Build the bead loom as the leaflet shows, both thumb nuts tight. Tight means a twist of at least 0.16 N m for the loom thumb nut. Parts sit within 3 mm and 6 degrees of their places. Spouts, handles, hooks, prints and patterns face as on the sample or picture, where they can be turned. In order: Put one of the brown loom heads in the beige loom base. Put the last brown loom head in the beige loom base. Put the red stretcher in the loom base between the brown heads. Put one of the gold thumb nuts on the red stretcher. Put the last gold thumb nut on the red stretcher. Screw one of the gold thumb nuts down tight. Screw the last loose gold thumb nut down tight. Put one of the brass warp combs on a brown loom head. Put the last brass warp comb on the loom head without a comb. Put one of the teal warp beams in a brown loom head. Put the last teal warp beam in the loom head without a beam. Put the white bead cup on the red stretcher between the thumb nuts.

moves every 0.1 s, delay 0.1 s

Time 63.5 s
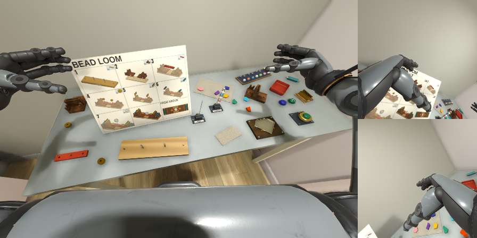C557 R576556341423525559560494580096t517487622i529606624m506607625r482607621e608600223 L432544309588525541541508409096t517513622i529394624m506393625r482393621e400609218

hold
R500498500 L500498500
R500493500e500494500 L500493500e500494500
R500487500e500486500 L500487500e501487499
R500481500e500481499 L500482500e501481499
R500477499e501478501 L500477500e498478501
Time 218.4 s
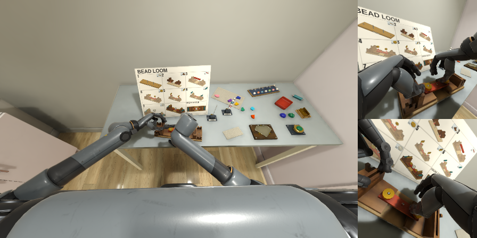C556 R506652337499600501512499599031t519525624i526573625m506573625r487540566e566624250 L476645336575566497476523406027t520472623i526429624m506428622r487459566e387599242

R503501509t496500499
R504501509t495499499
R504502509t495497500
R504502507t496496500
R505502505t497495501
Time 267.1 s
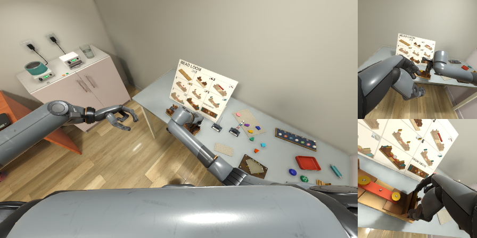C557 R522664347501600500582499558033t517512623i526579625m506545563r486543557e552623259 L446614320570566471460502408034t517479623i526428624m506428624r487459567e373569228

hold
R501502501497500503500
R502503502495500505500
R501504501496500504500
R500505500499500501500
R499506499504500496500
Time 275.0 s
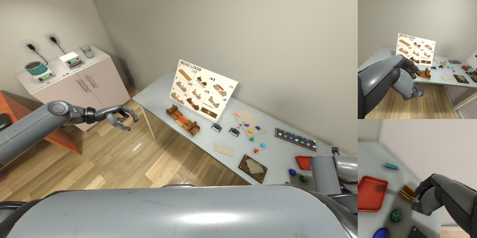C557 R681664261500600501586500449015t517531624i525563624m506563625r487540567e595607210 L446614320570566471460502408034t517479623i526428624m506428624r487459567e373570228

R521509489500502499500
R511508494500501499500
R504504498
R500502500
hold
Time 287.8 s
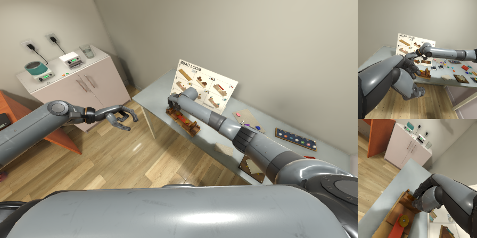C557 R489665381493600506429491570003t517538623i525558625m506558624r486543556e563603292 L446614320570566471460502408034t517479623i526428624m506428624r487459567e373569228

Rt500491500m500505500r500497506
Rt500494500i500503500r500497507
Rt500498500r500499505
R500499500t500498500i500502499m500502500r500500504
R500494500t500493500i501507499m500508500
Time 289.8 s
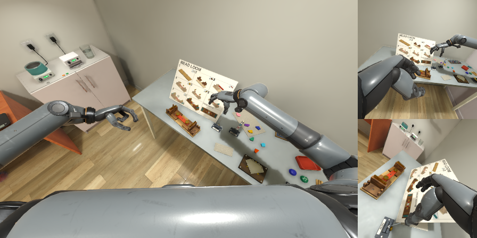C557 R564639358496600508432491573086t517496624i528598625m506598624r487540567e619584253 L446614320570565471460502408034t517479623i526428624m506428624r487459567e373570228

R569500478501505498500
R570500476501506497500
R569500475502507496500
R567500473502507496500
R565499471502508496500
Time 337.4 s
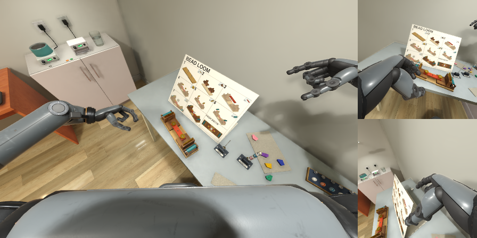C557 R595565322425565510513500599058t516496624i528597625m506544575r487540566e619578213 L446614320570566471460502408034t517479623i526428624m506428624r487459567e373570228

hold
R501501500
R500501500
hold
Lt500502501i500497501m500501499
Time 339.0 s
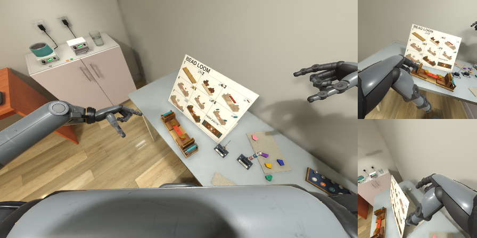C557 R597566321424564511514500599058t516496624i528597625m506544575r487540566e618579213 L446614320570566471460502408070t517513622i529397625m506457575r487459567e373570228

hold
B500500503
B500500513
B500500526
R499500501 B500500540
L498500500 B500500551
R498499501 B500500560
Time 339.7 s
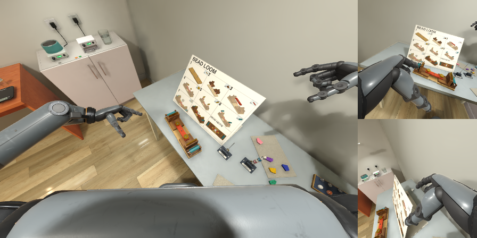C557 R597566321424564511514500599058t516496624i528597625m506544575r487540566e618579215 L446614320570566471460502408070t517513622i529397625m506457575r487459567e372570225

L499500499 B500500567
R499500500 B500500572
B500500576
B500500577
B500500577
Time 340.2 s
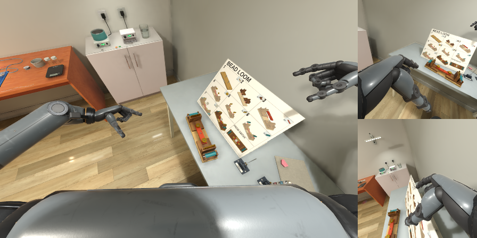C557 R597566321424564511514500599058t516496624i528597625m506544575r487540566e619579213 L446614319570566471460502408070t517513622i529397625m506457575r487459567e373569228

B500500574
B500500569
B500500561
B500500551
R501500499 B500500540
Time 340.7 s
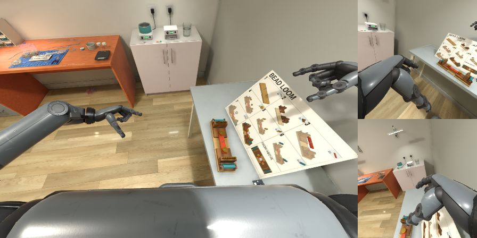C557 R597566321424564511514500599058t516496624i528597625m506544575r487540566e619579213 L446614319570565471460502408070t517513622i529397625m506457575r487459567e373570228

L501500500 B500500529
B500500516
R502500499 L501500501 B501500505
B507500499
B516500499
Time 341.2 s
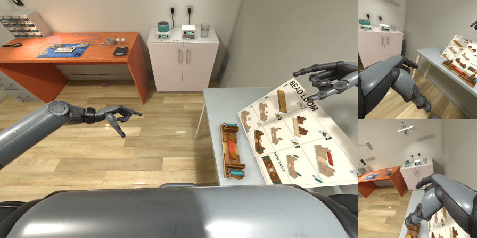C557 R597566321424564511514500599058t516496624i528597625m506544575r487540566e619579214 L446614320570565471460502408070t517513622i529397625m506457575r487459567e373570229

B526500500
B535500500
L500501503 B544500500
B551500500
B557500500
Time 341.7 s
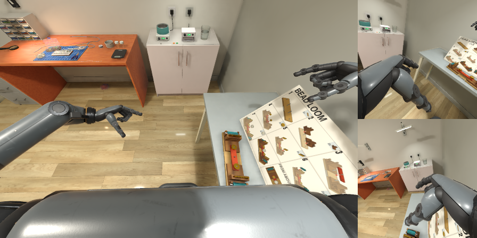C557 R597566321424564511514500599058t516496624i528597625m506544575r487540566e618579216 L446614320570566471460502408070t517513622i529397625m506457575r487459567e373570232

B561500500
B566500500
B567500500
B569500501
B568500501
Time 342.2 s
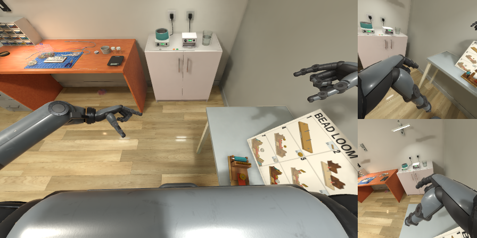C557 R597566321424564511514500599058t516496624i528597625m506544575r487540566e618579216 L446614320570566471460502408070t517513622i529397625m506457575r487459567e373570232

B567500500
B564500500
B559500500
B554500500
B546500500
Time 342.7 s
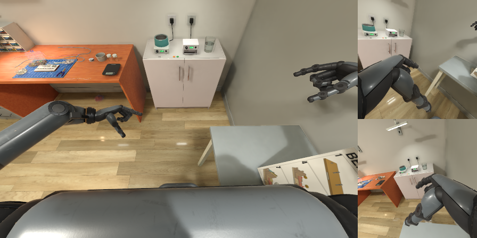C557 R597566321424564511514500599058t516496624i528597625m506544575r487540566e618579212 L446614319570565471460502408070t517513622i529397625m506457575r487459567e373569228

R500499497500501500500 B539500500
B531500500
B521500500
B511500500
B503500499
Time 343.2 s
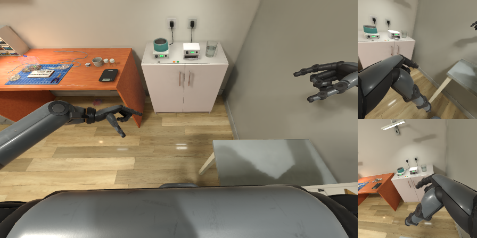C557 R597566321424564511515501599058t516496624i528597625m506544575r487540566e618579211 L446615319570565471460501408070t517513622i529397624m506457575r487459567e373569227

B500500494
B500500487
B500500479
B500500472
L501500501 B500500466
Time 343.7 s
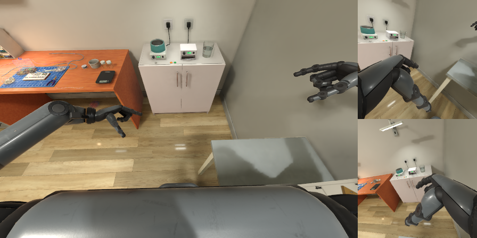C557 R597566321424564511515500599058t516496624i528597625m506544575r487540566e618579211 L446614320570565471460502408070t517513622i529397625m506457575r487459567e373570230

B500500460
R501499498 B500500454
L500500500 B500500449
B500500444
B500500439
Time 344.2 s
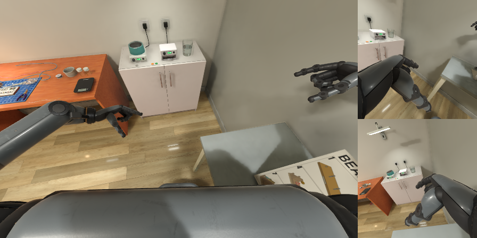C557 R597566321424564511515500599058t516496624i528597625m506544575r487540566e618579212 L447614320570566471460502408070t517513622i529397625m506457575r487459567e373570228

L501500500 B500500433
B500500429
R501500499 B500500425
B500500422
B500500419
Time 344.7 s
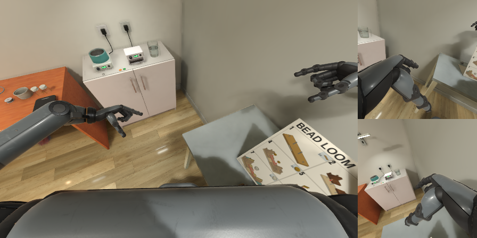C557 R597566321424564511515500599058t516496624i528597625m506544575r487540566e618579209 L447614320570565471460502408070t517513622i529397625m506457575r487459567e373570232

B500500417
B500500416
B500500415
L500500500 B500500413
B500500414
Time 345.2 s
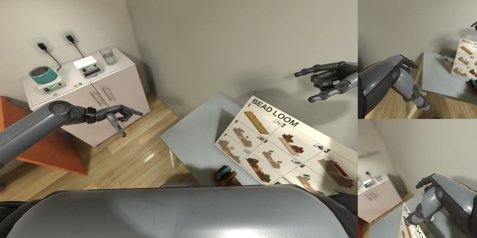C557 R597566321424564511515500599058t516496624i528597625m506544575r487540566e618579208 L447614320570565471460502408070t517513622i529397625m506457575r487459567e373570233

B500500415
B500500417
B500500418
B500500421
B500500424
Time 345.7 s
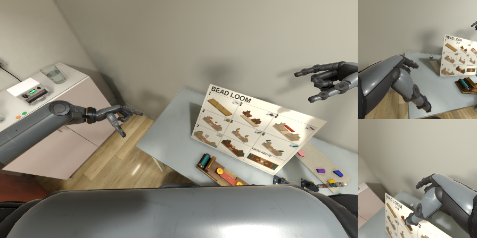C557 R597566321424564511515500599058t516496624i528597625m506544575r487540566e618579209 L447614320570566471460502408070t517513622i529397625m506457575r487459567e373570232

B500500428
B500500433
R499500500 B500500437
B500500442
B500500447
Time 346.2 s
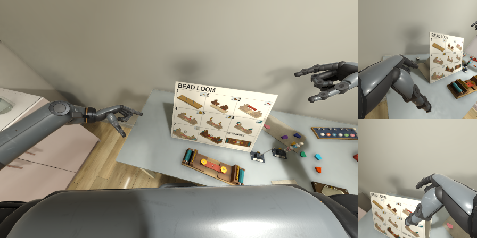C557 R597566321424564511515500599058t516496624i528597625m506544575r487540566e618579210 L447614320570566471460502408070t517513622i529397624m506457575r487459567e373570231

B500500453
L499500499 B500500459
B500500466
B500500472
R499500501 B500500479
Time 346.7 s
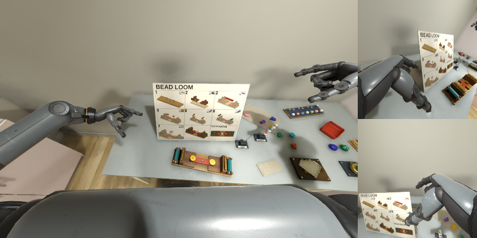C557 R597566321424564511515500599058t516496624i528597625m506544575r487540566e618579212 L447614320570566471460502408070t517513622i529397625m506457575r487459567e373570228

B500500485
R499499501 L499500500 B500500492
hold
hold
hold
